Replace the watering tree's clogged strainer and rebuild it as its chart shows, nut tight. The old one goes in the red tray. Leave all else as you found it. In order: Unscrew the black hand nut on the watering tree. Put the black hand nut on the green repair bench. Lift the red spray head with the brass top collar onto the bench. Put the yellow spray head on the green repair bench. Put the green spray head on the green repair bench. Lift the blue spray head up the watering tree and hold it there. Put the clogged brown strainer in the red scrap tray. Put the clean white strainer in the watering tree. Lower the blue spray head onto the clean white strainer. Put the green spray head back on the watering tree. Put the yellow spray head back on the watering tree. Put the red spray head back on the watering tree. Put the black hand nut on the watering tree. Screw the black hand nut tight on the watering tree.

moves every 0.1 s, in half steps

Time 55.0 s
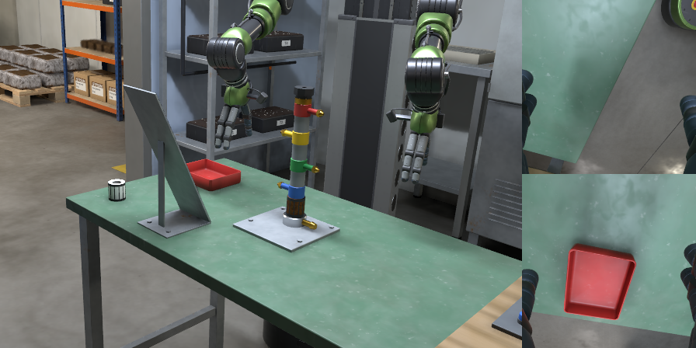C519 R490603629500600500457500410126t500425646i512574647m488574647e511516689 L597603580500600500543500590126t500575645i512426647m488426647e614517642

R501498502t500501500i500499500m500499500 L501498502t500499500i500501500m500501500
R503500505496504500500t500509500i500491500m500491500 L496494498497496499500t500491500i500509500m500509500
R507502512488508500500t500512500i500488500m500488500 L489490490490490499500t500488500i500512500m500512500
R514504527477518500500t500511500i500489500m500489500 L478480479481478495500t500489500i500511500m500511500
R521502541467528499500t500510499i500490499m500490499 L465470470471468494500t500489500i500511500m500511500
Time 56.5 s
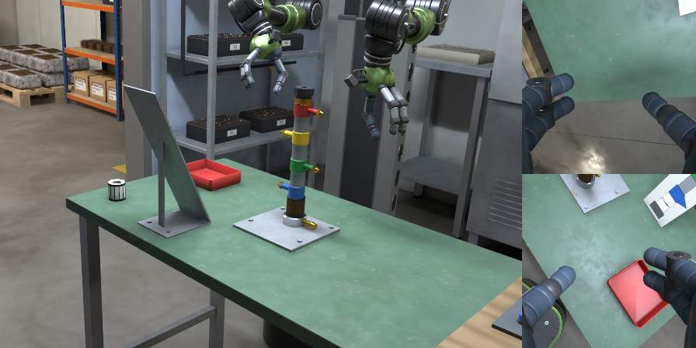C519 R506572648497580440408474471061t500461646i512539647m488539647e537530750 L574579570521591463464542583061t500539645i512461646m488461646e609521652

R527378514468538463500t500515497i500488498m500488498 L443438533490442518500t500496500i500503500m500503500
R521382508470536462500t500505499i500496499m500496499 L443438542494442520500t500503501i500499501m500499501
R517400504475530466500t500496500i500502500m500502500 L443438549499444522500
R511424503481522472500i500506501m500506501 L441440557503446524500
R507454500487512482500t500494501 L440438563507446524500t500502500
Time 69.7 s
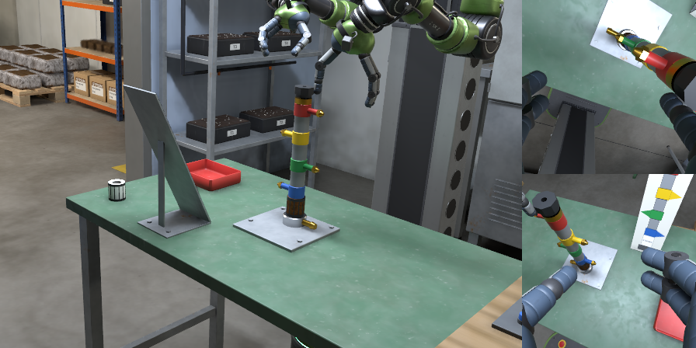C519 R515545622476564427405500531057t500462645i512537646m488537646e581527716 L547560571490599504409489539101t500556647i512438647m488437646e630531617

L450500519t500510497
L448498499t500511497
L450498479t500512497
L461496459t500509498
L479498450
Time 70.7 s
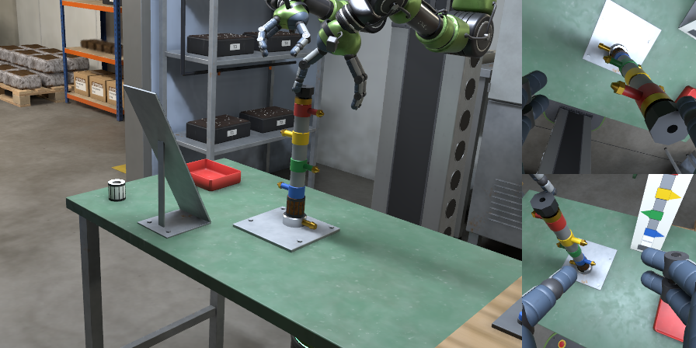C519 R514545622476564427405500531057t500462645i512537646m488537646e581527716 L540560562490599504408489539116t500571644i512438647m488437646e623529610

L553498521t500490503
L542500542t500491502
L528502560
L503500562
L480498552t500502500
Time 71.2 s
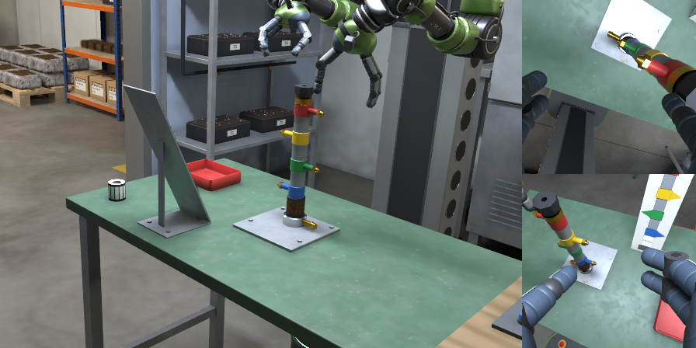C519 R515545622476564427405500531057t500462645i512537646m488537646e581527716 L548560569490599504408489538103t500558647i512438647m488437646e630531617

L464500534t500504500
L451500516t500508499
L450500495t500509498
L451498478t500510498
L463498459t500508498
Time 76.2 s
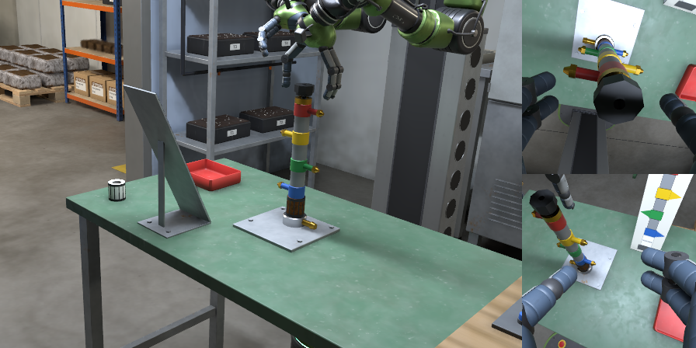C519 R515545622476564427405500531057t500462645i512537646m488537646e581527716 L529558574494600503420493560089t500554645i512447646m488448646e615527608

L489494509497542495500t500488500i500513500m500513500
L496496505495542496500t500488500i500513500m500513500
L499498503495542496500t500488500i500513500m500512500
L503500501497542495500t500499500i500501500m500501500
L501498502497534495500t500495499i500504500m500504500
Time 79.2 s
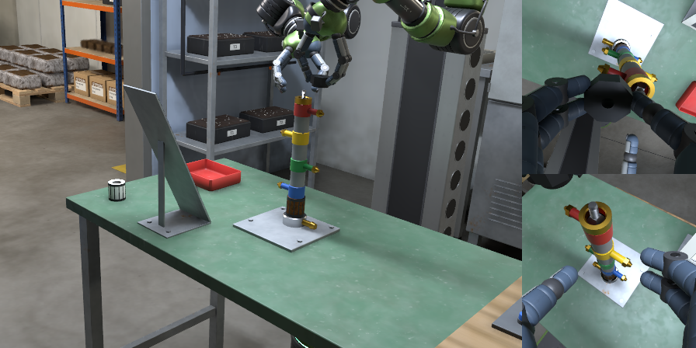C519 R526562592496571430400500506056t500463645i512536646m488536646e560532703 L537552565500600500409499541032t500525645i512476646m488475646e617528608

R513528441502492499500t500501500i500499500m500499500 L576584432500480500500
R507524446t500506500i500496500m500496500 L565600441499484498500
R502520454t500501500i500499500m500499500 L559612450499486498500
R499516461t500506499i500495500m500495500 L553616453497488499500
R499512468t500501500i500498500m500498500 L553618456498488501500
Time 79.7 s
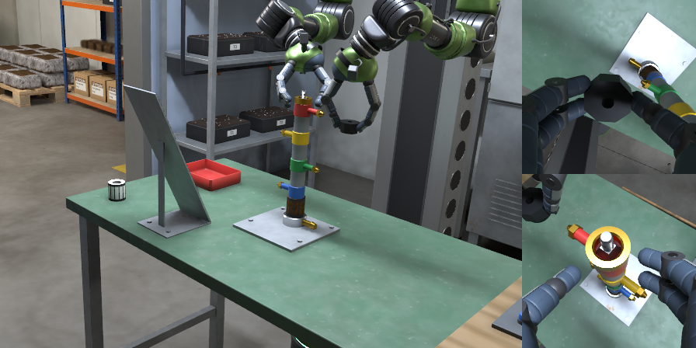C519 R528568579498572431400500503051t500466645i512534646m488534646e554531694 L551575552500600501404500529032t500525645i512476646m488475646e626530610

R499508475t500505500i500497500m500497500 L553616456498488501500
R501504483t500502500i500497500m500497500 L553618456498488501500
Rt500511500i500489500m500489500 L552618454497490499500
Rt500503500i500497500m500497500 L550618455499490498500
Rt500508498i500494499m500494499 L548618459500490500500
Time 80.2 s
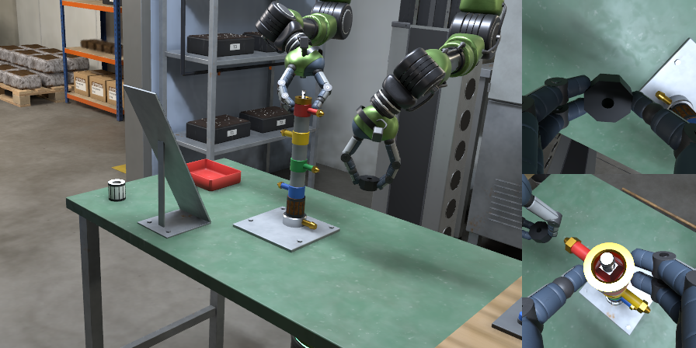C519 R528569576498572431400500503035t500474645i512526647m488526647e553531691 L563601541500600501402500520032t500525645i512476646m488475646e627530608

Rt500499500i500495500m500499500 L542620465498490501500
Ri500495500m500499500 L534622472498492501500
Rt500501500i500499500m500498500 L523608481497494499500
Rt500509498i500497499m500495499 L514582492
Rt500511497i500496498m500493498 L508550498
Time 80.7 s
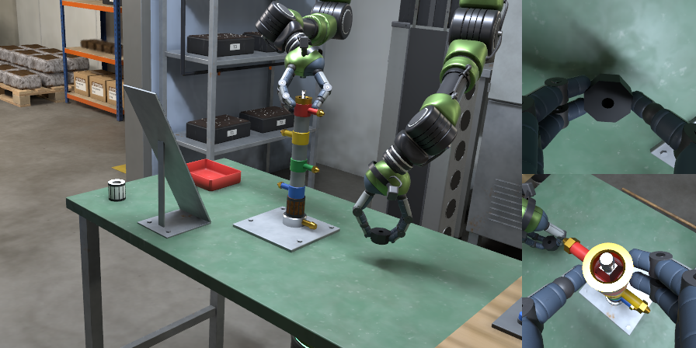C519 R528569575498572431400500503034t500474645i512524647m488525647e553531691 L570627535500600500401500515032t500525645i512476646m488475646e623526597

Rt500508498m500495499 L503522501
Rt500507498i500495498m500493498 L501506502
hold
hold
hold
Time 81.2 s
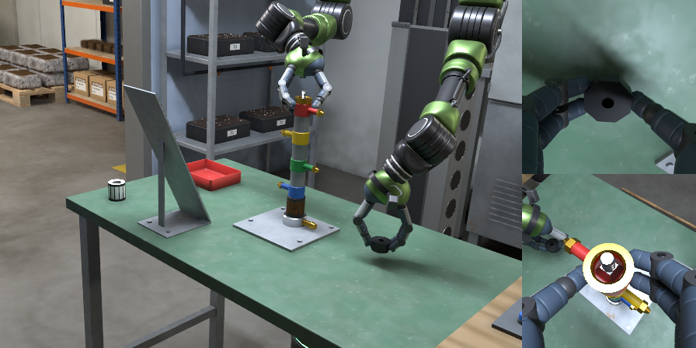C519 R528569576498572431400500503032t500476645i512524646m488525646e553531691 L570630535500600500401500515032t500525645i512476646m488475646e622525595

hold
R499498503
L498496501
hold
R499498503
L499498503
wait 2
R499482503 L499508503
R499462503 L499516503
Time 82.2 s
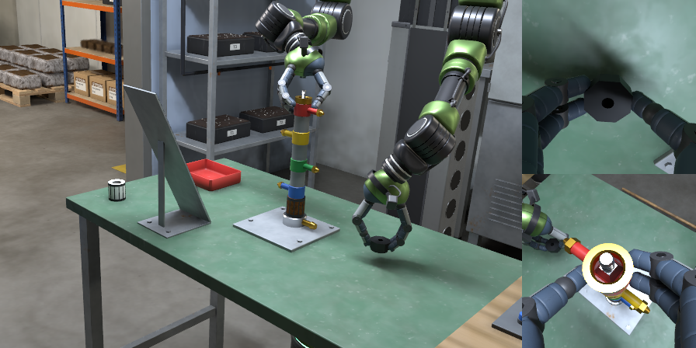C519 R528568576498572431400500503032t500475645i512524646m488525646e553531691 L569630535500600500401500515032t500525645i512476646m488475646e622525595

R499428503t500508498i500495499 L499524503
R498408504 L501526502
R492408510500504500500t500510497i500494499m500493498 L501522502
R482428520500508500500 L501514502t500492498i500506499m500509498
R462462542500518500500t500511497i500492498m500491498 L501506502t500497499i500502499m500503499
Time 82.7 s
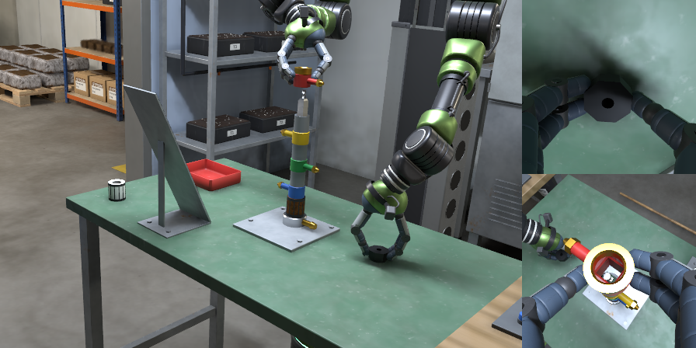C519 R526552577497572431400500505032t500476645i512525646m488525646e552531690 L569635535500600500401500515033t500525645i512476646m488475646e619522589

R444494562500528500500t500512497i500491498m500490498 Lt500501500i500499500m500499500
R431530575500534500500 Lt500502500i500498500m500498500
R430560573500536500500t500511497 L502496503t500503500i500497500m500497500
R436588565500534500500m500489497 L499482503t500504500i500496500m500496500
R448606553500530500500 L499466503500502500500t500509500i500491500m500491500
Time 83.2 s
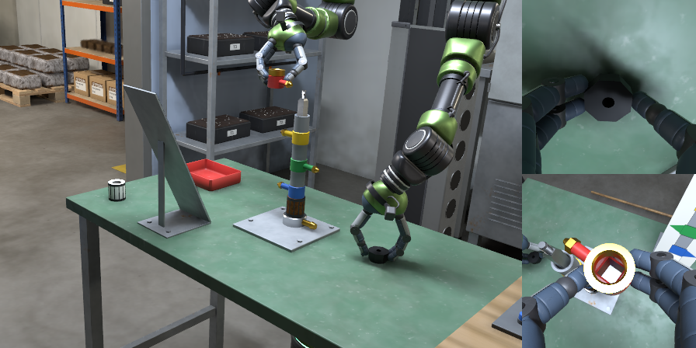C519 R512559591481572433404500528031t500477645i512525646m488526647e558532700 L569635535500600500401500515039t500529645i512473646m488472647e619523589

R457616548500528500500 L494444513496510505500
R462618542499526503500 L489430523492518510500
R466622540499524503500 L483428537488528515500
R469622538501522502500 L479434543484534517500i500498501
R472626531500520500500 L475442548483538518500t500501501
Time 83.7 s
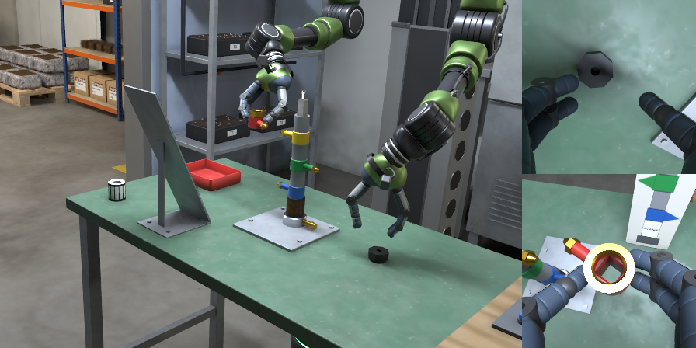C519 R503586600468572438411500546031t500477645i512525646m488525647e562531705 L566621540492600494405494529054t500536645i512465646m488464646e627529605

R475626525500516500500 L473446547483540518500
R484628519500512500500 L474446546484540519500
R489630516500510500500 L474446546484540519500
R493626511 L475446548484540519500
R496620509501504502500 L474448546484540519500
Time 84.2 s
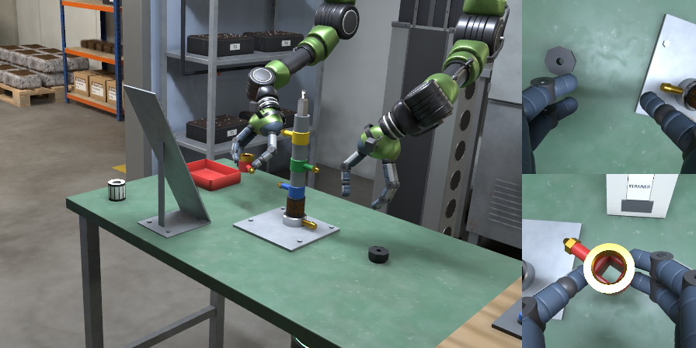C519 R498612603463572441416500554031t500477645i512525646m488525647e557532699 L561611549477596486417488555056t500537646i512464647m488464646e633531616

R499594506 L476448545484540519500
R500566504502502499500 L475448543484540519500
R502534503 L476448545484540519500
R502514503 L476446545482538520500
L476448545482538520500
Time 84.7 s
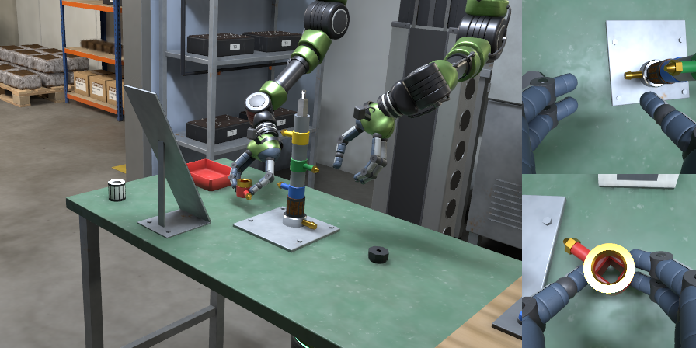C519 R498629604462572442417500555031t500477645i512525646m488525647e550531692 L554598559457589484443487581056t500537646i512464647m488464646e637532623

L474448546484540519500
L474448546483540518500
L475448543483540518500
L472450543484540519500
L467452541484538519500
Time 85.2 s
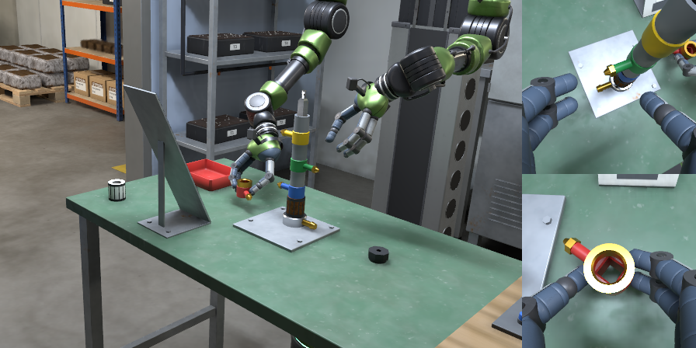C519 R498629604462572442417500555031t500477645i512525646m488525647e550531692 L547586569440579488471493596056t500537646i512464647m488464646e640532626

L454462540485536518500
L443476533486532516500t500496500i500504500m500504500
L432498518492520510500t500496499i500503499m500503500
L429514506496510505500t500497500i500503500
L441518499t500496499i500503499m500503499
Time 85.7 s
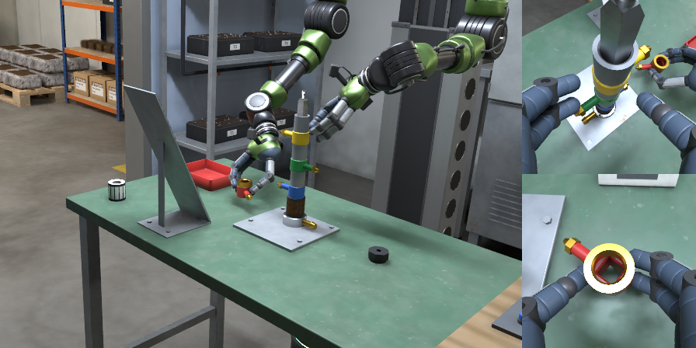C519 R498629604462572442417500555031t500477645i512525646m488525647e550531692 L534582575431572494492500600050t500534645i512467646m488467647e635531621

L457514498t500492498i500506499m500506499
L478506499t500499500i500501500m500501500
Lt500502501
hold
Lt500496500i500504500m500504500
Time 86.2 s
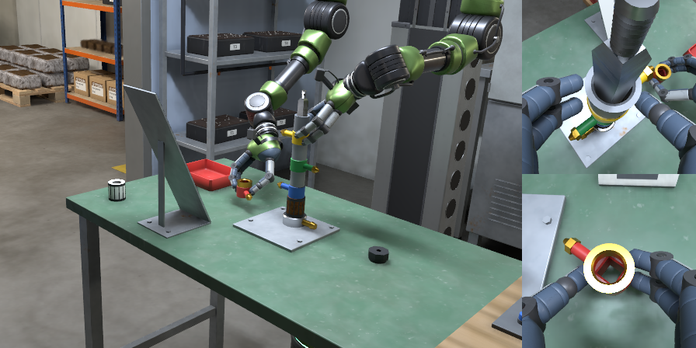C519 R498629604462572442417500555031t500477645i512525646m488525647e550531692 L528584575431572495492500600046t500532646i512469646m488469646e631531618

L501500502t500489500i500511500m500511500
Lt500496499i500503500m500502500
Lt500498500i500502500m500501500
Lt500498500i500501500m500501500
Lt500492499i500506499m500506499
Lt500488497i500509498m500510498
Lt500487495i500510497m500511497
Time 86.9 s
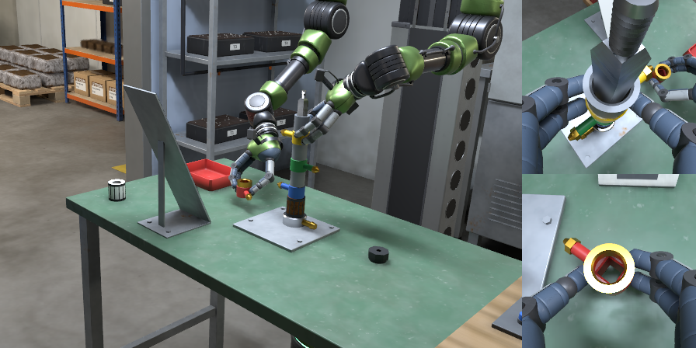C519 R498629604462572442417500555031t500477645i512525646m488525647e550531692 L528584575431572495492500600032t500524645i512476646m488475646e631531618

hold
Lt500487496i500510497m500511497
hold
hold
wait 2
R502498499 L504498500
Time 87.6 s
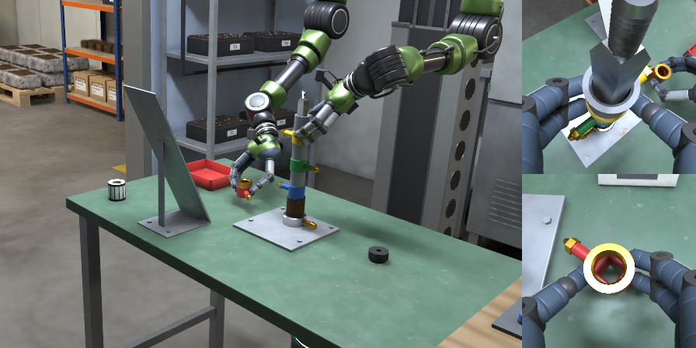C519 R498629604462572442417500555031t500477645i512525646m488525647e550531692 L528584575431572495492500600031t500524645i512476646m488475646e631531618

L506498499
hold
R503498501
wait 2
R503508501 L506482501
R503516501 L506460501
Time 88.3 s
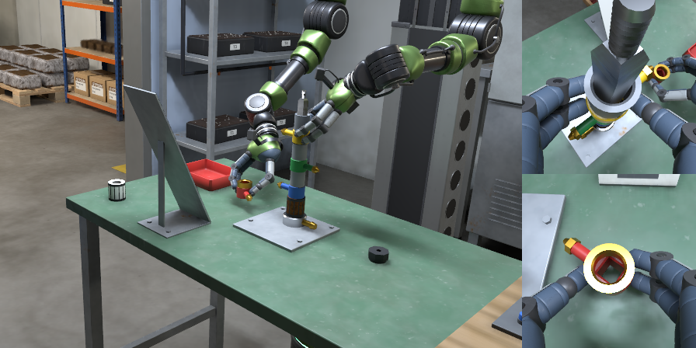C519 R498630604462572442417500555031t500477645i512525646m488525647e549531691 L528583575431572495492500600031t500524645i512477646m488475646e631531618

R502524499 L504424500
R502526499 L504394500
R500522500 L504370500
R501516502t500508498i500492498m500492498 L504364500
R501508502t500503499i500497499m500497499 L509378499
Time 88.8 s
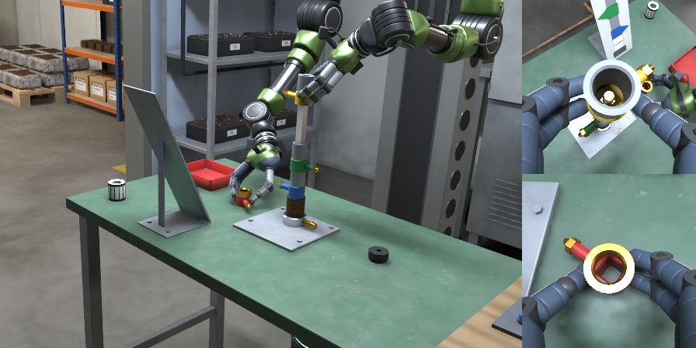C519 R498635604462572442417500555031t500476645i512525646m488525646e544530686 L529559575431572495492500600031t500524645i512477646m488475646e632531618

R503502501t500499500i500501500m500501500 L518400496
Rt500498500i500502500m500502500 L543438490500496500500
R504500502t500497500i500504500m500504500 L567472483500492500500
R507492512500500500500t500496500i500505500m500505500 L590516478500488500500
R515480521t500489500i500509500m500512500 L600548476500486500500
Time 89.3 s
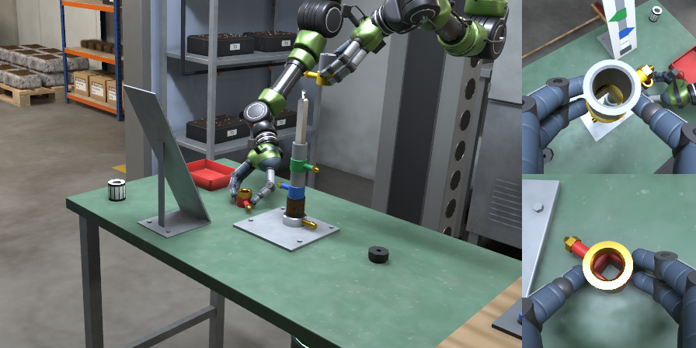C519 R498635605462572442417500555040t500472645i512529647m488529646e545530687 L541551571431572491487500599031t500524645i512477646m488475646e635531621

R524462535m500510500 L592582479500488500500
R533450538500498500500m500506500 L577604483498488501500
R542436523500488500500i500503500m500501500 L560620487498490501500
R550426497498478501500 L549626489500492500500
R557418470498468501500 L545628489500492500500
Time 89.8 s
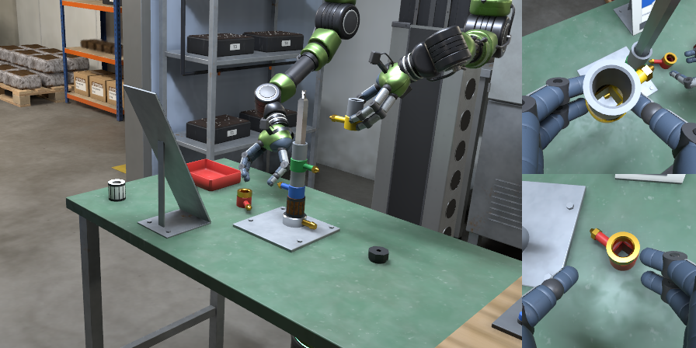C519 R507622609467572439412500548056t500463645i512536646m488536646e558532700 L556576567431571486479499598031t500524645i512477646m488475646e642531631

R562416452500460500500 L545628489499492498500
R564412444500456500500 L546628491499492498500
R566412443500456500500 L544628492499492498500
R564412440500456500500 L541628491
R561418435499458498500 L538628493499494498500
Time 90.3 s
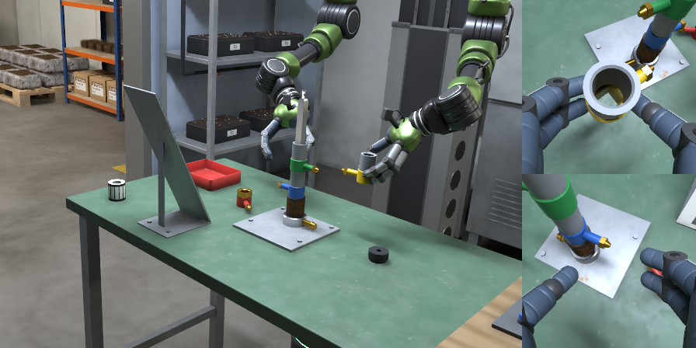C519 R522603596488572432402499517056t500463645i512536646m488536646e560532702 L566605564432572482474500597031t500524645i512477646m488475646e641531630

R549442428499464498500 L531626493
R536470424497474499500t500504500i500496500m500496500 L526622496501496497500
R521498426t500503500i500498500m500498500 L515598498
R509514431500494500500t500507500i500495500m500495500 L510568501500498500500
R503518447t500501500i500499500m500499500 L504536502500498500500
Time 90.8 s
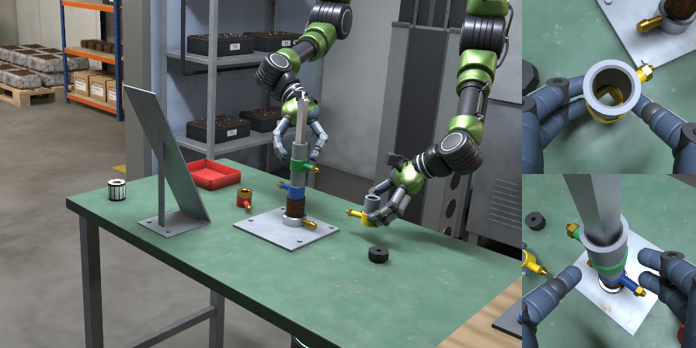C519 R528599579498572431400500503048t500468645i512533647m488533646e553531691 L570627563433572481472500596031t500524645i512477646m488475646e636531619

R500512462t500505499i500495499m500495499
R500506481t500499500i500499500m500499500 L502502503
hold
Rt500498501i500501501
Rt500503501i500496501m500497501
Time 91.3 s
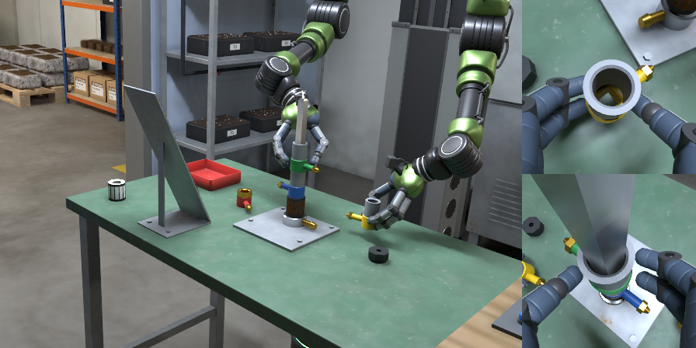C519 R528601575498572431400500503047t500467645i512531647m488532646e550530686 L570628563433572480472500596031t500524645i512477646m488475646e636531618

Rt500511500i500489500m500489500
Rt500503500i500499499m500499500
Rt500505499i500495499m500496499
Rt500508497i500493498m500493498
Rt500514496i500488498m500488498
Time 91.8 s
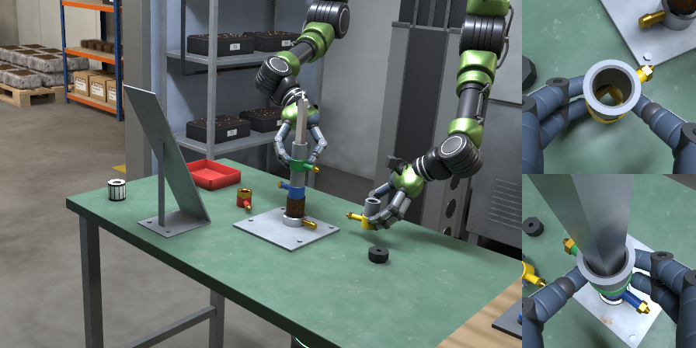C519 R528601575498572431400500503033t500475645i512524646m488525646e550530686 L570628563433572481472500596031t500524645i512477646m488475646e636531618

Rm500490498
hold
Rm500491498
Ri500491497
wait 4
R500498504 L499498503
hold
hold
L499498503
hold
hold
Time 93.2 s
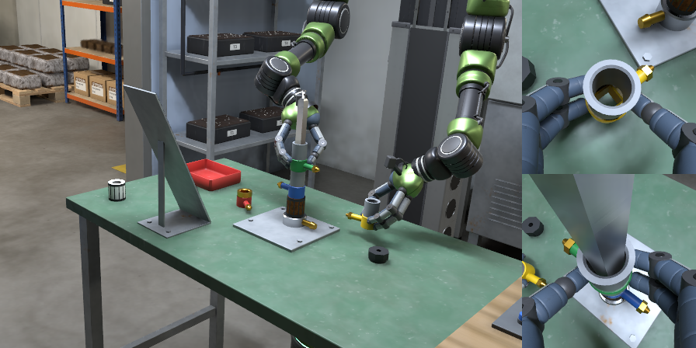C519 R528601575498572431400500503031t500475645i512523646m488524646e550530686 L570628563433572481472500596031t500524645i512477646m488475646e636531618

R499482503 L499508503
R499460503 L499518503
R499422503 L499526503
R500390504 L498526501
R499368503 L499522503
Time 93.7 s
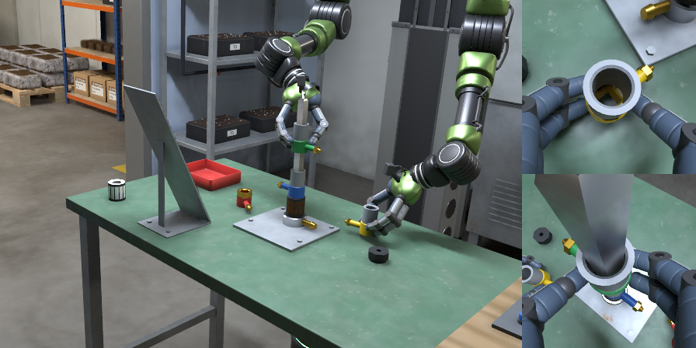C519 R528587575498572431400500503031t500475645i512523646m488524646e552531689 L569633563433572481472499596031t500524645i512477646m488475646e634531614

R499360503 L499516503t500490497i500507498m500508498
R499360503 Lt500497499i500502499m500503499
R499360503 L501504502t500501500i500499500m500499500
R499372506 Lt500502500i500498500m500498500
R501390513 L503496501t500503500i500497500m500497500
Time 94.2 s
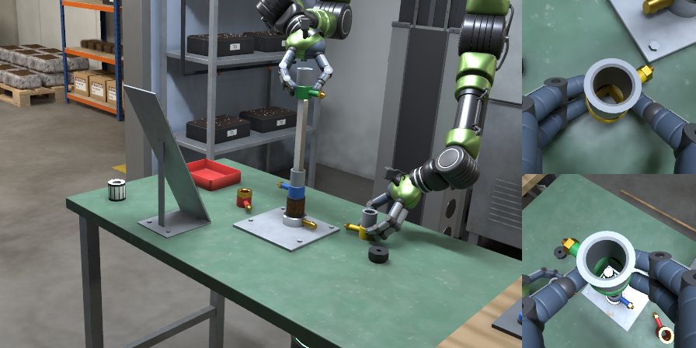C519 R527557576498572431400500503031t500475645i512523646m488524646e552531690 L569635563433572481472500596035t500526645i512475646m488473646e633530611

R503426536499504498500 L510488505t500504500i500496500m500496500
R504460563499508498500 L522478510t500511500i500490500m500490500
R505504593500512500500 L537464515m500492500
R506538609498514501500 L545450519t500507500
R506574606498514501500 L531432521498504501500
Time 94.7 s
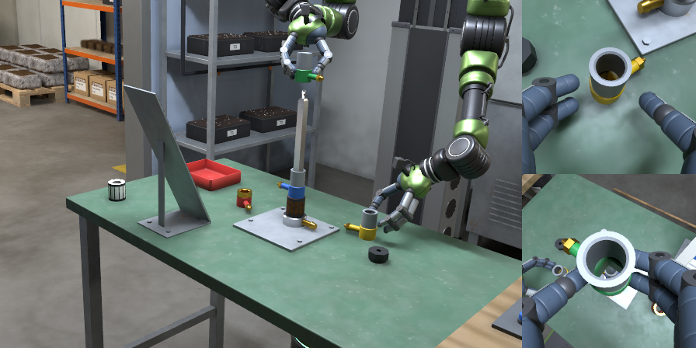C519 R528554592493572431401500510031t500475645i512523646m488524646e559532701 L576628566433572481472500596054t500536645i512465646m488465646e637531620

R505598593500512500500 L504420521498508504500
R504616575500510500500 L466412521499514506500
R503624562500510500500 L436414523498516508500
R503628555500510500500 L410430525499518510500
R504630552500510500500 L393454528500518512500
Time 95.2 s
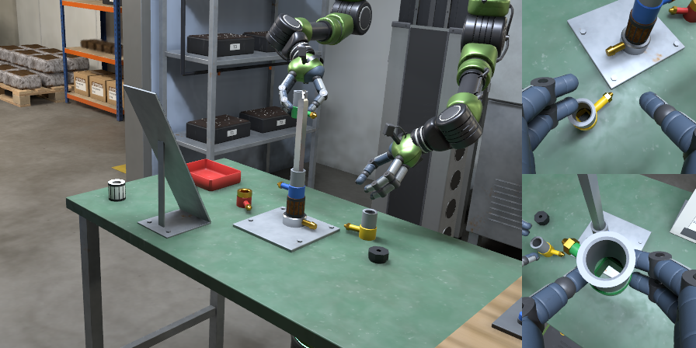C519 R528580608488572431402500518031t500475645i512523646m488524646e570529716 L565611571428569487482500598055t500537645i512465646m488464646e641531630

R504632545501508502500 L383484527499518510500
R503634540501506502500 L380506527499516510500
R503634531500506500500 L385522519500512507500
R503636524 L394530511499508506500t500496500i500503500m500504500
R500634516 L409532502t500497500i500502500m500502500
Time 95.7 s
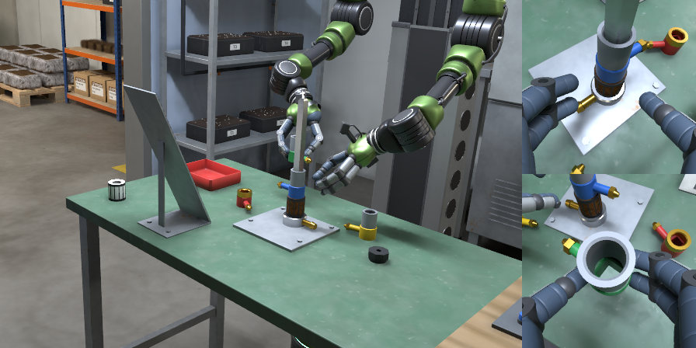C519 R529611615484572432403500523031t500475645i512523646m488524646e571530715 L539613575424564494492500600053t500535645i512466646m488466646e633531617

R500628512503502501500 L425530499i500503500m500503500
R501600509 L444522497t500496500i500503500m500503500
R503570505 L462514500t500492498i500506499m500506499
R505538504 L479506501t500493500i500506500m500507500
R504516502500500500500 Lt500490500i500511500m500511500
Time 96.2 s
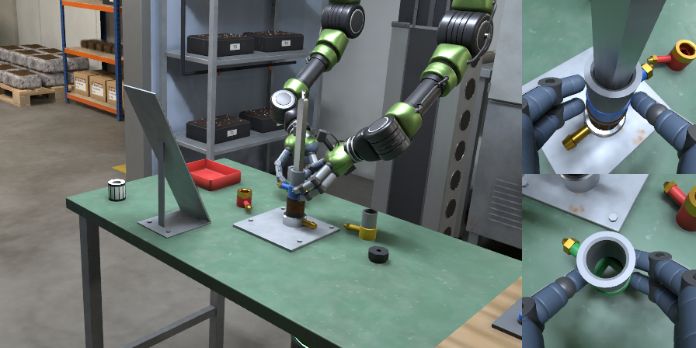C519 R529629616484572433403500523031t500475645i512523646m488524646e564531706 L529617575424564494492500600038t500527645i512472646m488472646e622529609

Lt500498500i500502500m500502500
Lt500499501i500501501m500501501
Lt500498500i500501500m500502500
R500498500 Lt500492498i500506499m500507499
Lt500487496i500510497m500510497
Lm500511497
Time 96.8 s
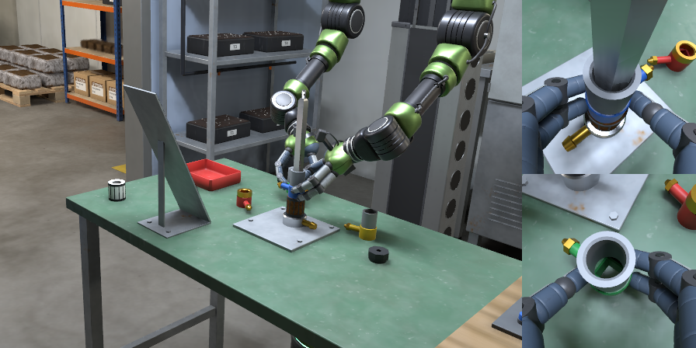C519 R529629616484572433403500523031t500475645i512523646m488524646e563531706 L528617575424564494492500600032t500524645i512475646m488475647e622529608

Lt500488496i500510498m500511497
R501498502
hold
hold
R501508502 L503482501
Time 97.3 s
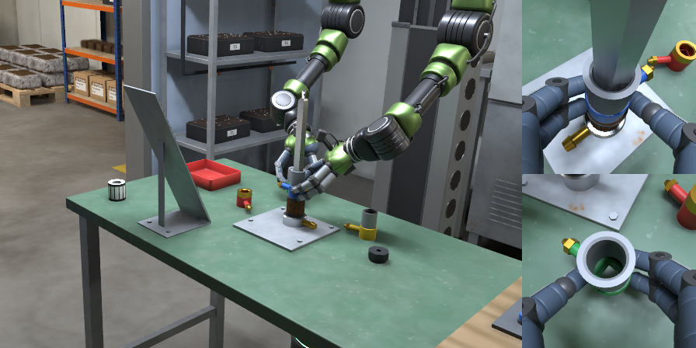C519 R529629616484572433403500523031t500475645i512523646m488524646e563531706 L528617575424564494492500600031t500524645i512476647m488475646e622529608

R502518503 L503462501
R502526503t500511497m500490497 L500428500
R502526503 L500398500
R503522501 L501376502
R503516501t500508498i500493498m500493498 L503366501
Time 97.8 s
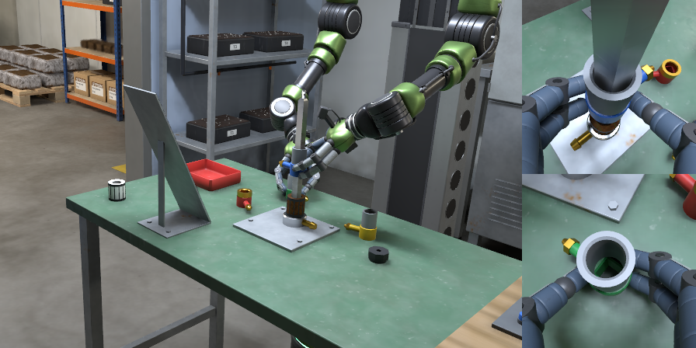C519 R529634616484572433403500523031t500475645i512523646m488524646e560532703 L528601575424564494492500600031t500524645i512476647m488475646e629531616

R501510502t500503499i500498499m500498499 L503366501
R501504502t500499500i500501500m500501500 L500364500
Rt500498500i500502500m500502500 L500364500
R502498503t500497500i500503500m500504500 L501364502
R506490513t500496500i500505500m500505500 L501368502
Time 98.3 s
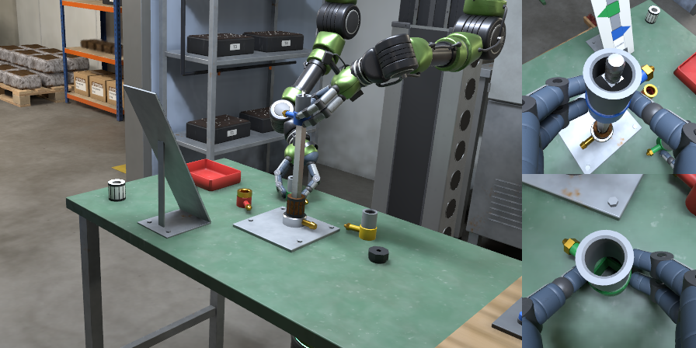C519 R529635616484572433403500523036t500473645i512525646m488526646e560532702 L529571575424565494492500600031t500524645i512476647m488475646e634531621

R507478524t500490500i500510500m500512500 L502374499
R511464538i500509500m500509500 L507394493
R511456540t500496500i500504500m500504500 L516420481501496502500
R509460518498502501500t500495500i500507500m500505500 L536450455500492500500
R503468482 L555474429500486500500
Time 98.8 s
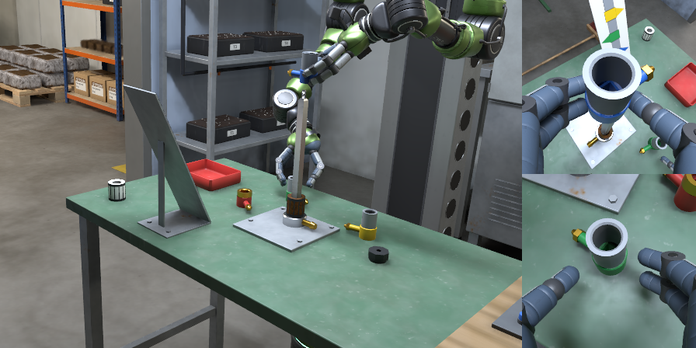C519 R531628623484572433403500523053t500464645i512534646m488535646e568531710 L531550571424564492490500599031t500524645i512476647m488475646e634531619

R497476434497504502500 L570492408500482500500
R495480400494504501500 L574502398500480500500
R494480379492506502500 L576506397500480500500
R496480378492506502500 L571506402500482500500
R505478396492506502500 L559504424500486500500
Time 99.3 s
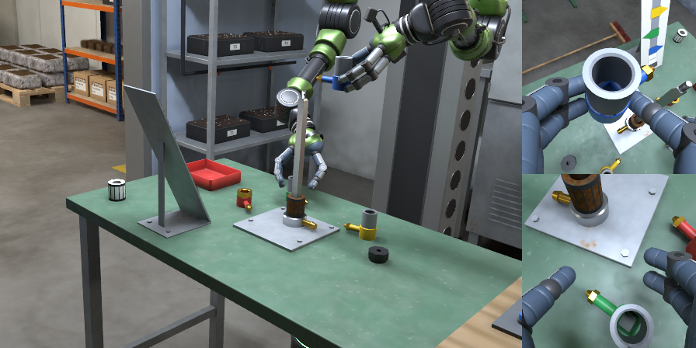C519 R529624602480569431404499527061t500461645i512539646m488539646e560532703 L547550549426564482476499597031t500524645i512476647m488475646e634531616

R513478417491506501500t500499501 L543500448498490501500
R511488430491506501500 L524500474
R504500434492506502500t500503500i500496500m500496500
R491514433494504501500i500497500m500498500 L502498499499498498500
R485522434t500503500m500497501 L498498501
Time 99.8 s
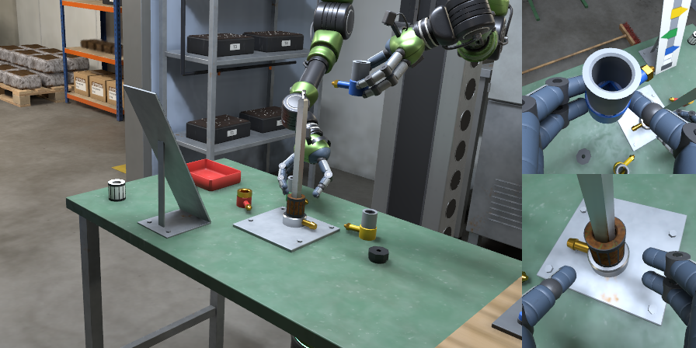C519 R531622584476565428405500532058t500462645i512537646m488537646e554531691 L552550542426564479472500596031t500524645i512476647m488475646e634531614

R483520445t500504500i500497500m500497500
R487514459t500509499i500493500m500493500
R492506479t500502500i500498500m500498500
Rt500498500i500501500m500501500
hold
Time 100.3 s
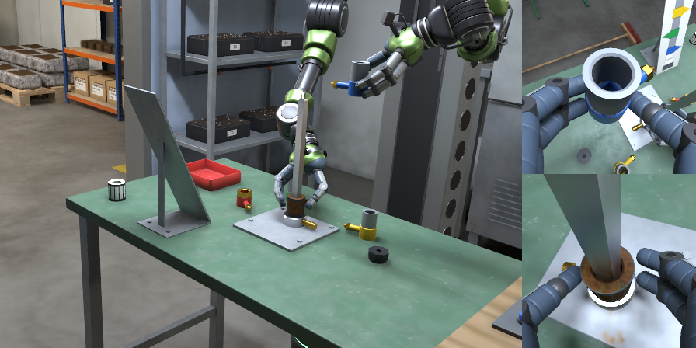C519 R528626575476564427405500532049t500467645i512533646m488533646e549528678 L552550542427564478472500596031t500524645i512476647m488475646e634531614

Rt500504500i500496500m500496500
Rt500512500i500488500m500488500
R501500502
Rt500507500i500493500m500493500
Rt500502499i500500499m500499499
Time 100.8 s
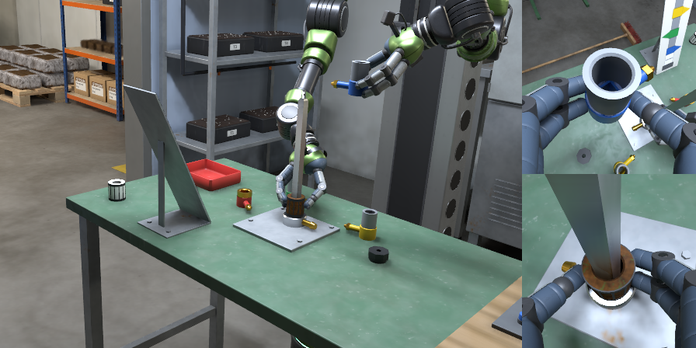C519 R528626576476564427405500532037t500473646i512526647m488527647e549528678 L552550542427564478472500596031t500524645i512476647m488475646e634531614

Rt500508497i500496498m500495498
Rt500512495i500493497m500492497
Rt500511496i500492498
Rt500512497i500491498m500489498
hold
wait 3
